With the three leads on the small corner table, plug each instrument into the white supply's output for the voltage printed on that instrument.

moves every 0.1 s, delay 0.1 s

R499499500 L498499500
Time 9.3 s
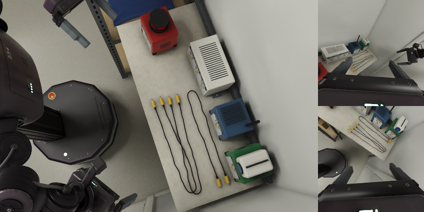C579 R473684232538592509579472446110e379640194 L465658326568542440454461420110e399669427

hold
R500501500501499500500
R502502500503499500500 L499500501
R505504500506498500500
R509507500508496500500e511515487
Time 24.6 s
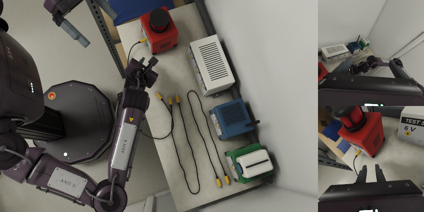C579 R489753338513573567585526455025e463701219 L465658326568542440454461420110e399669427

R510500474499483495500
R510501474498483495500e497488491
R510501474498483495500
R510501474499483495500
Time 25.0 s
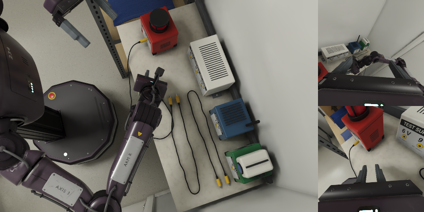C579 R494753327501574567596518479025e461696213 L465658326568542440454461420110e399668427

R510501474499482495500
R510501473498482495500
R510502474498483495500
R509502475499483495500
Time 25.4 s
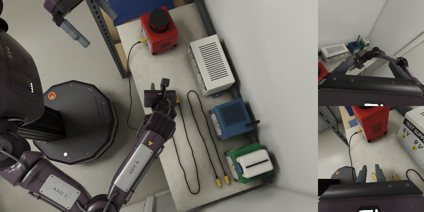C579 R499754315489576564599510505025e460692211 L465658326568542440454461420110e399668427

R509504475498483495500
R508505477498484495500
R506506482499486496500
R503510490499489497500
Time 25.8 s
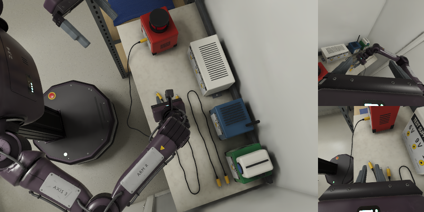C579 R503756304479578558595503530025e462689213 L465658326568542440454461420110e399668427

R500510496499493498500
hold
hold
hold
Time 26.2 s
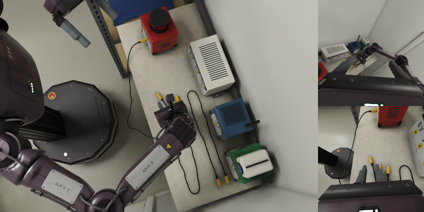C579 R504759301475579555591501541025e464688216 L465658326568542440454461420110e399668427

R495504508500500499500
R491508516
R490510519
R491511518
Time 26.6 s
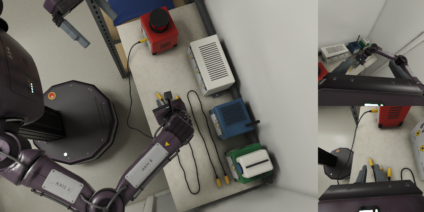C579 R503761304475580555591500541025e464690217 L465658326568542440454461420110e399668427

R493512512
R496512506
R498512502
R498511500
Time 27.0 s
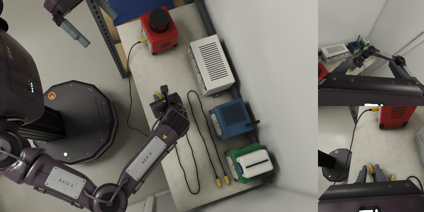C579 R500767310475580555591500541025e465692220 L465658326568542440454461420110e399668427

R499507499
hold
hold
R499499500500500500476
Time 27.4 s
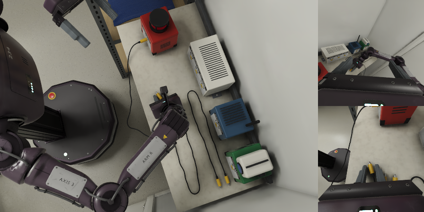C579 R500770310475580555591500541025e465694220 L465658326568542440454461420110e399668427

hold
hold
hold
hold
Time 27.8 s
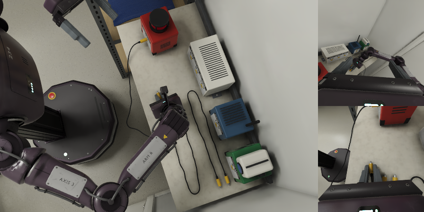C579 R500770310475580555591500541012e465694220 L465658326568542440454461420110e399668427

hold
hold
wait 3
R499489500500502499500
R500480500500505499500
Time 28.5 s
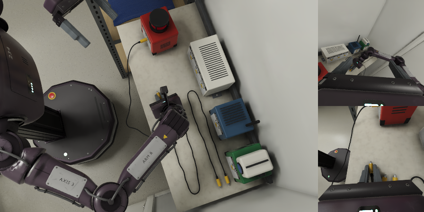C579 R500770310475580555591500541012e465694220 L465658326568542440454461420110e399668427

R501479500500510500500
R501483502500515501500
R503488504500518500500
R507492506500519500500
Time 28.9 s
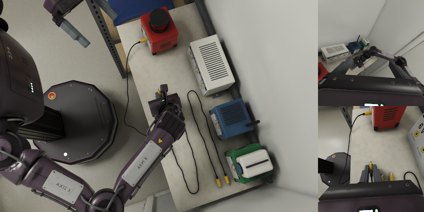C579 R501762310484580558596500527012e463692215 L465658326568542440454461420110e399668427

R508494508500519500500
R508496510500518500500
R509497510501518499500
R509497509501519499500
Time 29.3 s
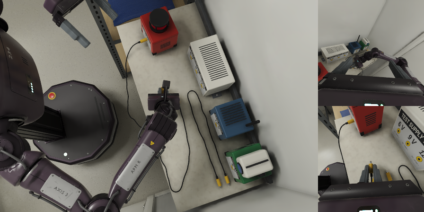C579 R505759314501580560600500498012e461694212 L465658326568542440454461420110e399668427

R510497509500519500500
R510498510500518500500
R510499510500518500500
R510498510500518500500
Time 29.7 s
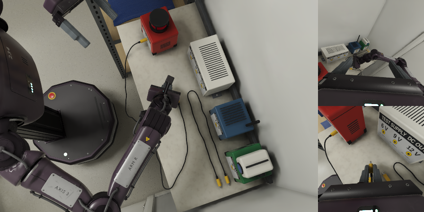C579 R509759318518580558595500470012e461696213 L465658326568542440454461420110e399668427

R510498510500519499500e508500513
R510499509500519499500
R510498509500518500500
R510499509500518500500
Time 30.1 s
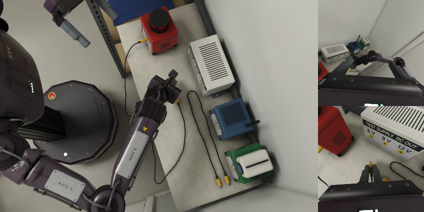C579 R514759322534580550583500444012e464697218 L465658326568542440454461420110e399669427

R510500508500518500500
R510500508500519500500
R511500508500519499500
R511501507500518499500
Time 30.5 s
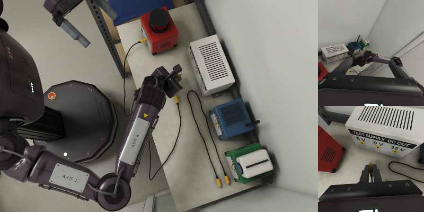C579 R519759326546580539563501423012e467698227 L465658326568542440454461420110e399668427

R512502505500518500500
R512504504500517500500
R511504502499513500500
R508503501499509500500
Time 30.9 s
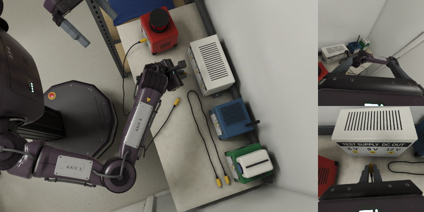C579 R525760329556579525540501408012e470700238 L465658326568542440454461420110e399668427

R503500500500505500500
hold
R499499499
hold
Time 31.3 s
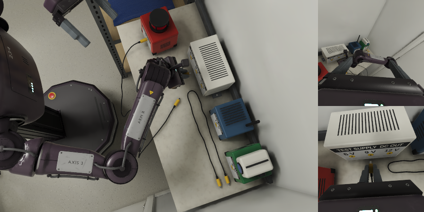C579 R527761330557580519532500405012e471701242 L465658326568542440454461420110e399668427

hold
hold
hold
hold
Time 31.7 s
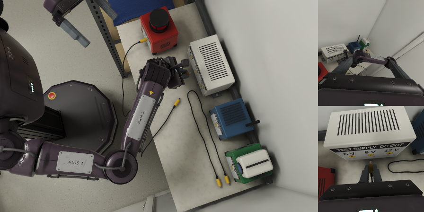C579 R528761330557580519532500405012e471701242 L465658326568542440454461420110e399668427

hold
hold
hold
hold
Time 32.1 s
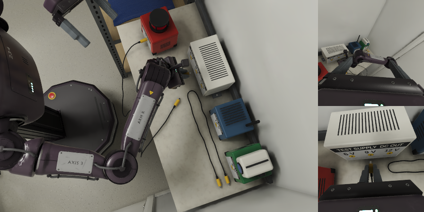C579 R527761330557580519532500405012e471701242 L465658326568542440454461420110e399668427

R505499500
R510499501
R510499502
R508499502
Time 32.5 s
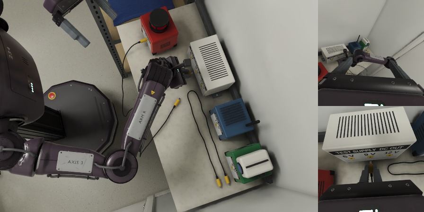C579 R530761330557580519532500405012e471701243 L465658326568542440454461420110e399668427

R508499502
R509498502501501499500
R511498502501501498500
R513497502
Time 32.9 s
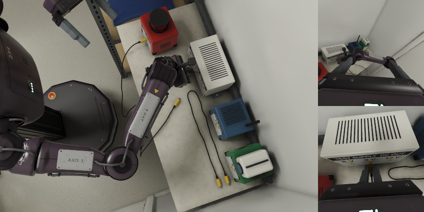C579 R533761331557580519531500405012e471700245 L465658326568542440454461420110e399668427

R513497502501501498500
hold
hold
hold
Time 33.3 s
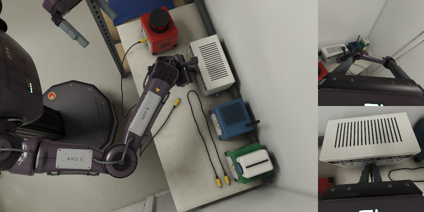C579 R535761332557580519532500405012e471700247 L465658326568542440454461420110e399669427

R503498499501501498500
R498499498501500499500
hold
R498499498
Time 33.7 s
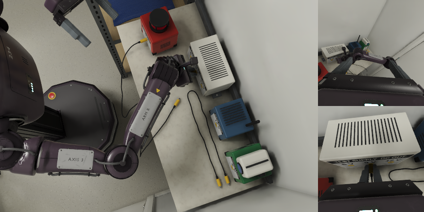C579 R535761332557580520532500405012e471700246 L466658327568542440454460421110e399669427

R498499499
hold
hold
hold
R498499498499500500510
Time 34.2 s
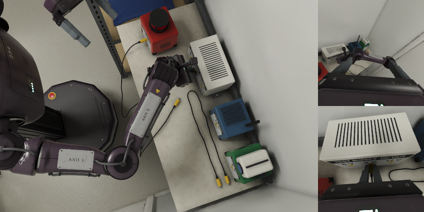C579 R535761332558579520532501405012e471700245 L465658326568542440454461420110e399668427

R498499498499500500508
hold
hold
hold
hold
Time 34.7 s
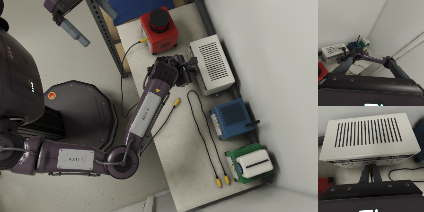C579 R535761332558579519532500405012e471700246 L465658327568542440454461420110e399668427

hold
hold
R495494499
R489485497500499500500
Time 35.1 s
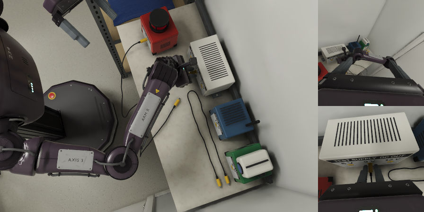C579 R535761331558580519532500405020e471700245 L465658326568542440454461420110e399668427

R480480493500495500500
R470481489500488500500
R462486486500484500500
R457494483500483501500
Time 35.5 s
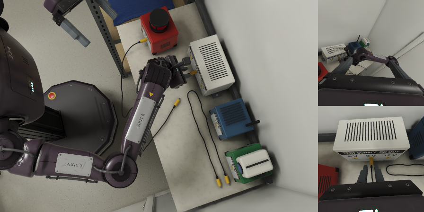C579 R526754329556579524540500408020e471698238 L465658327568542440454461421110e399668427

R454501482500482501500
R454504482500481501500
R455506482500481501500
R457507483500482500500
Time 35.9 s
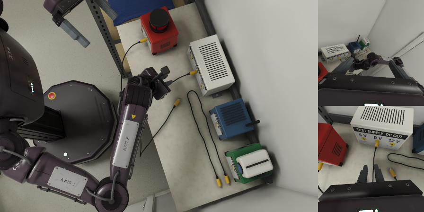C579 R507753321547580538563500423020e465698220 L465658326568542440454461421110e399669427

R466510486500485500500
R480514492500489501500
R491513498500494501500
R497507500500498500500
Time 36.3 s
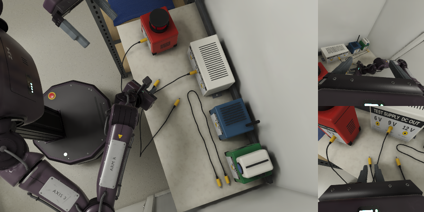C579 R493758315537580548579500439020e457699208 L465658326568542440454461420110e399669427

hold
hold
hold
R504503507500499500500
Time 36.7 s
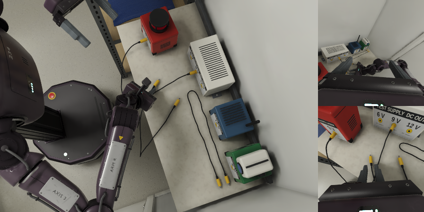C579 R492760315536580548580500440020e456699207 L465658326568542440454461420110e399669427

R510507514
R511510517500499500500e511504518
R510511515
R506510510500499500500
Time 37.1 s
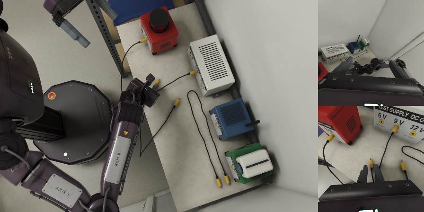C579 R496763320535580549581500441020e459701212 L465658326568542440454461420110e399669427

R502511505
R500512502
R500512500
R500507499
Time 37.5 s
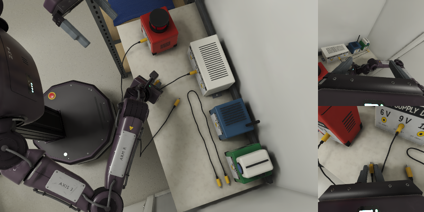C579 R498768323534580549582500442020e460703215 L465658326568542440454461420110e399668427

hold
hold
R499499500500500500480
R499499500
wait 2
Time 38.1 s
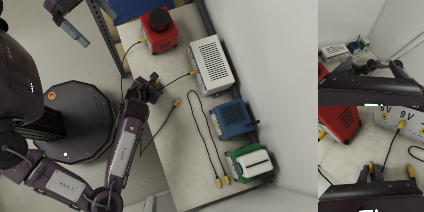C579 R498770323534580549581500442020e460704215 L465658326568542440454461420110e399668427

hold
hold
hold
hold
R499487500500501500500
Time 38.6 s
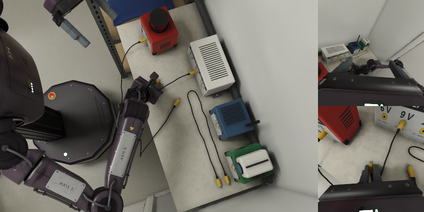C579 R498770323534580549582500442012e460704215 L465658326568542440454461420110e399668427

R501476499500504500500
R509475496500510499500
R517479493500515500500
R526486490500517500500
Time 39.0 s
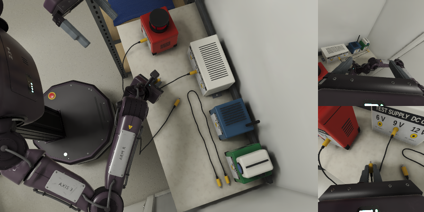C579 R500762323539580546577500436012e461702216 L465658326568542440454461420110e399668427

R533494488499518500500
R537497487500518500500
R538498487500518500500
R537500488500518500500
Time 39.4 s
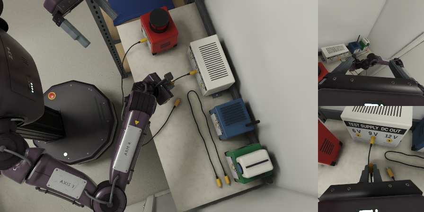C579 R514758318549580534557501418012e464700220 L465658326568542440454461420110e399668427

R535501491500517499500
R528504497499513499500
R520506502499508500500
R510504502500504500500
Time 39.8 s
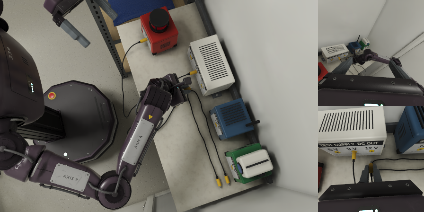C579 R530760314556580521535500406012e467701228 L465658326568542440454461420110e399668427

hold
hold
hold
hold
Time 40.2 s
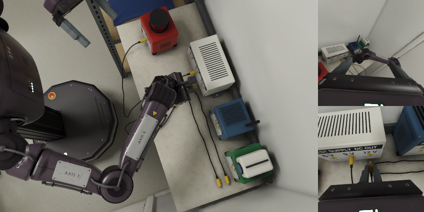C579 R532761315557580519532500405012e468701230 L465658326568542440454461420110e399668427

hold
hold
R499499500
hold
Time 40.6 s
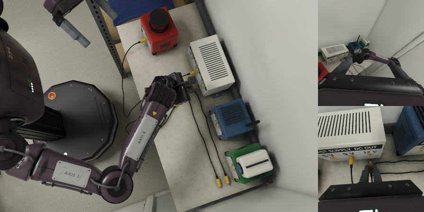C579 R532761315556580519532500405012e468701230 L465658326568542440454461420110e399668427

hold
hold
R500499500500500499500
R504499501501500497500
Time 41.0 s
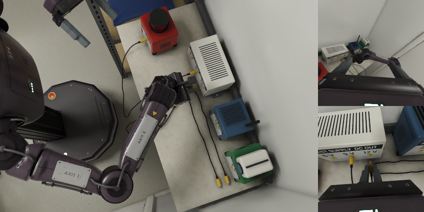C579 R532761315556580519532500405012e468701230 L465658326568542440454461420110e399668427

R508499502502500495500
R509499502502500495500
R508500501501501496500
R508499502
